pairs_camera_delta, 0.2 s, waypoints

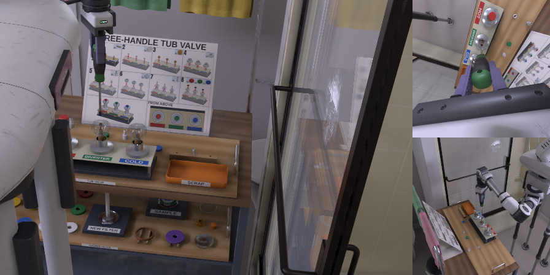R -275 -207 1294, -7 86 51, -48 -48 74, 31. Base. Camera 1700, 7 -85 -52

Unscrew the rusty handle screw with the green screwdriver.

position x=-2 y=+11 z=+5 rotation rx=+0.3 ry=+0.1 rz=-0.1 grip=-9 | base forward=+0 left=+0 turn_left=+0.0
